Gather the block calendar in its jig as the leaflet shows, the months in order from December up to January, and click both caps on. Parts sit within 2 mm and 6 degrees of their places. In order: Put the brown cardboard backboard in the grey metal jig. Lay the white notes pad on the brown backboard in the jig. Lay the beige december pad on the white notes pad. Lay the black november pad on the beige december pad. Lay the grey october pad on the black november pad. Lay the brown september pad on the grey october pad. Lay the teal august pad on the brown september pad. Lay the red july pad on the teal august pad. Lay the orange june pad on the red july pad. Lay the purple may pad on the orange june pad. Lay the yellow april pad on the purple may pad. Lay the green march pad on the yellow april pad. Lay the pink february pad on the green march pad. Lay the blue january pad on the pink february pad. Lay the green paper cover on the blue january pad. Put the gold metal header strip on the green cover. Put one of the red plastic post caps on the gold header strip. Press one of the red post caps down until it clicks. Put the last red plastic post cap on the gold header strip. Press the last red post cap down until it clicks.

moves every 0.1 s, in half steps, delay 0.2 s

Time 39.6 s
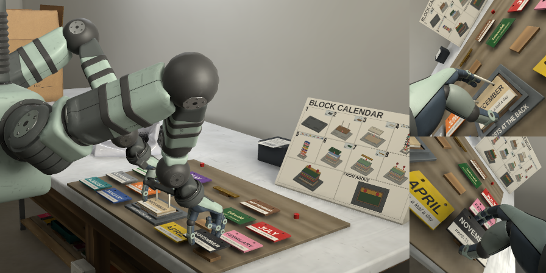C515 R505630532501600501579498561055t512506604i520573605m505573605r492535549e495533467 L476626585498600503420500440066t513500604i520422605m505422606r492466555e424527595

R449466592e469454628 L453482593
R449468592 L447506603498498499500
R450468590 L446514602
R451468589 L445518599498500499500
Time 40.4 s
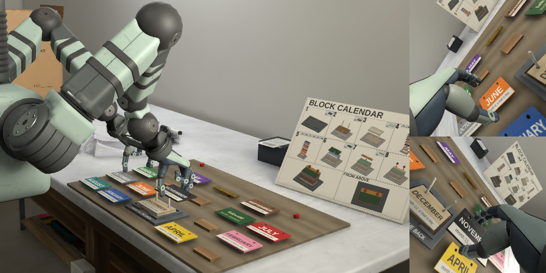C515 R486617567501600501579499561055t512506604i520573605m505573605r492535549e479515512 L459619618499600502420501440066t513500604i520421605m505422606r492466555e395522623

R474496543 L453520590500500497500
R488498519 L462516572
R498498503503500500500 L475510549
L488502521
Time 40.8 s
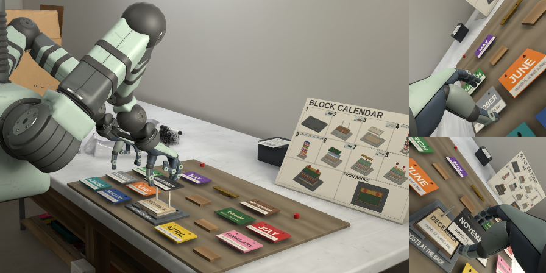C515 R478616582501600501579499561055t512506604i520573605m505573605r492535549e471515524 L447625641501600501421501439066t513500604i520421605m505422606r492466555e376530634

L498498503
L500498497
hold
hold
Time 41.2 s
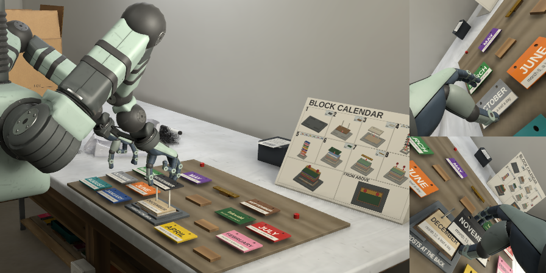C515 R478615582501600502579498561055t512506604i520573605m505573605r492535549e471515525 L445626646501600501421501439066t513500604i520421605m505422606r492466555e370532636

hold
R501498496 L502498497
L504496495
R501500496
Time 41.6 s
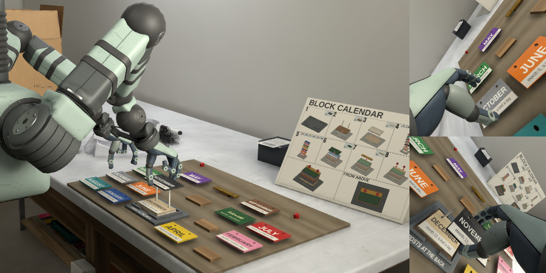C515 R478615582501600502579498561055t512506604i520573605m505573605r492535549e471515525 L444626646501600501421501439066t513500604i520421605m505422606r492466555e370532636

hold
hold
R486498515497500498500 L497524500
R474496530495500496500 L496546505e512534514
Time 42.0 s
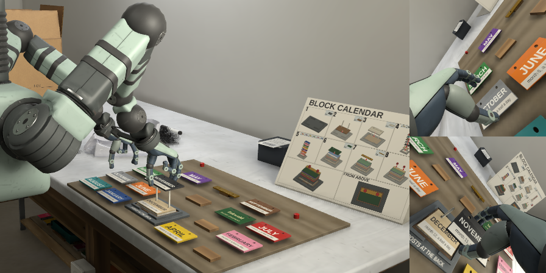C515 R478616582501600502579498561055t512506604i520573605m505573605r492535549e471515525 L445626646500600501421501439066t513500604i520421605m505422606r492466555e371532636

R471500533 L496552505e513538515
R480506525500500497500 L499540502t500498500i500501500m500501500
R490508510 L500524497t500495500i500505500m500505500
R497510500 L499512494t500495500
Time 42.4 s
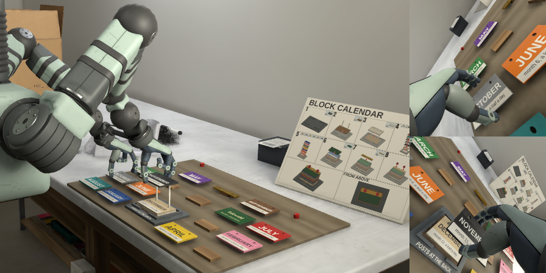C515 R474616588502600500579498561055t512506604i520573605m505573605r492535549e466516530 L444634647500600501421501439066t513500604i520421605m505422606r492466555e373537638

R500512497 Lt500495500i500504500m500505500
R500514497e509516507 L500500497t499495500i500505500m500505500
R500522497 Lt499499500m500505500
R500532497 Lt500499500i500499500m500501500
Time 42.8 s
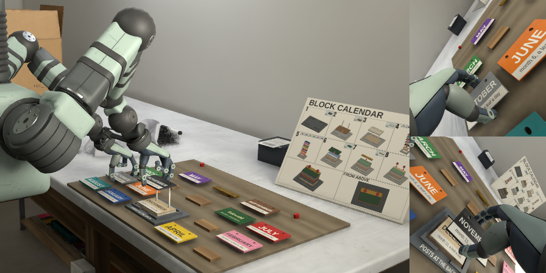C515 R473618589503600500579498561055t512506604i520573605m505573605r492535549e465518533 L444637646501600501421501439057t513495604i520426605m505426606r492466555e374539639

R500542497 Lt500493500i500501500m500502499r500500499
R498546499 Lt501491500r500500497
R500544497 Li500503500m500503499
R500536497t500506500i500497500m500497499 Li500504500m500504500
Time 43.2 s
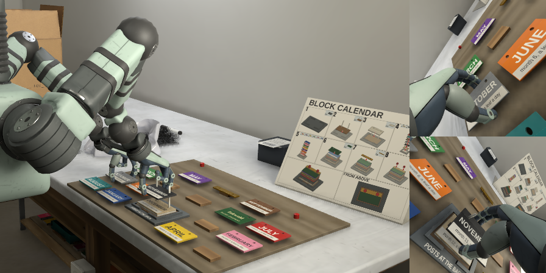C515 R473624589503600500579498561055t512506604i520573605m505573605r492535549e466523536 L444637647501600501421501439056t513496604i520427605m505427606r492466555e374539639

R497524498t500502500i500499500m500499500 Lr500500498
R496512499t500499500i500501500m500501500 Lr500500498
Lr500500498
Rt500499500i500501500m500501500
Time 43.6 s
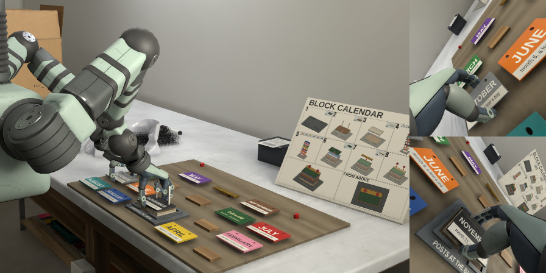C515 R472633589503600500579498561055t512505604i520573605m505573605r492535549e467529540 L444637647501600501421501439055t513494604i520427605m505427605r492466552e374539639

Rt500499500i500501500m500501500 Lr500499498
Rt500497500i500503500m500503500
Rt500495500i500505500m500505500r500499502
Rt500496500i500504500m500504500r500499504
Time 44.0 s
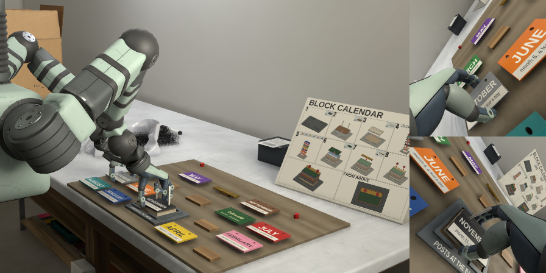C515 R472633589503600500579498561058t512504604i520574605m505574605r492535549e466529540 L444637647501600501421501439055t513494604i520427605m505427605r492466550e374539639

R500496497r500499505
R500476497r500500504
R500448497
R505422497
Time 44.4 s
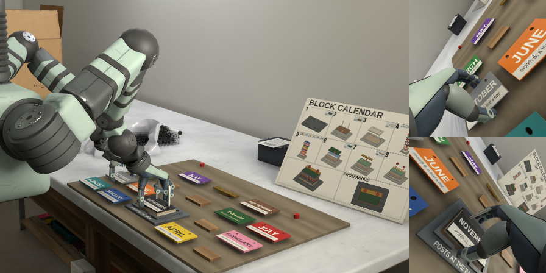C515 R472633589503600500579498561066t512500604i520579605m505579605r492534552e466529540 L444637647501600501421501439055t513494604i520427605m505427605r492465549e374539639

R515412497r500500501 L500496497
R547432501 L501476493
R579466506500500503500 L505454487
R602494509 L519446459
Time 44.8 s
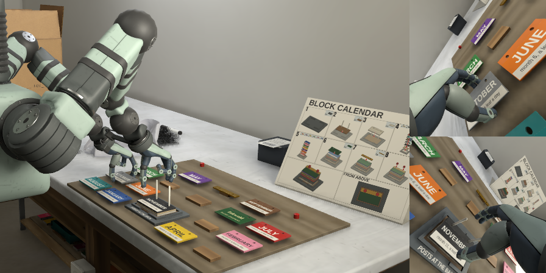C515 R475617589503600500579497561067t512500604i520579605m505579605r492534555e466519533 L444637647500600501421501439055t513494604i520427605m505427605r492465549e374539639

R606506507 L534452427
R603514507 L542458411
R603516507e548540487 L545462403
R601518508 L545466400
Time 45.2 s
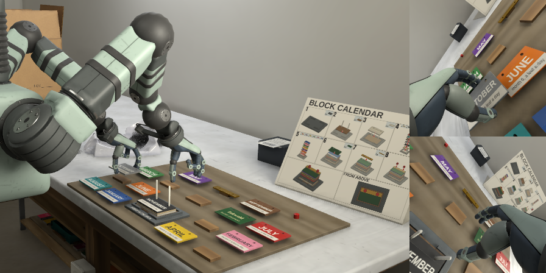C515 R496616591502600500579498561067t512500604i520579605m505579605r492534555e475520526 L449627637501600501421501439055t513494604i520427605m505427605r492465549e377532635

R601518508502500501500 L544468402
R601518508 L544470402e578472436
R599518509 L545472403500500503500e573480433
R597518510 L546478402
